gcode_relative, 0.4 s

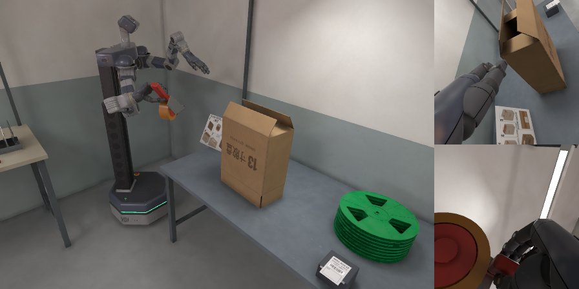R 399 -705 602, 96 -21 -17, 27 68 69, 16, tips 15 30 124, 21 61 125, 4 61 125, -13 60 122, -28 60 109. L 502 -254 601, 3 -2 -100, -87 50 -3, 30, tips 55 -104 74, 26 -143 96, 4 -154 102, -18 -145 97, -40 -122 85. Base. Camera 631 -1941 996, 2 89 -46, 100 -1 2

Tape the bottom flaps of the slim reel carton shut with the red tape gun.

T1 G91 G1 X0.3 Y0.3 Z0.1 A0.0 B0.0 C0.0 S1.5
T2 G91 G1 X0.3 Y0.3 Z0.0 A0.0 B0.0 C0.0 S29.4
M100 (base) -22.3 -75.2 4.2
